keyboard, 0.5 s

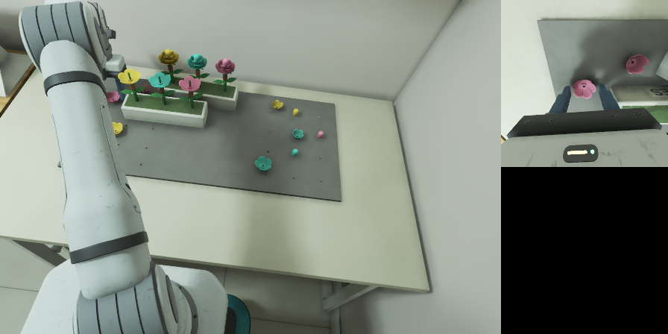R -361 703 688, 0 99 -14, 100 0 -1, 53. Base. Camera 738, 7 84 54, 100 -8 0

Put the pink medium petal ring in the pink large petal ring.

> f1 x7
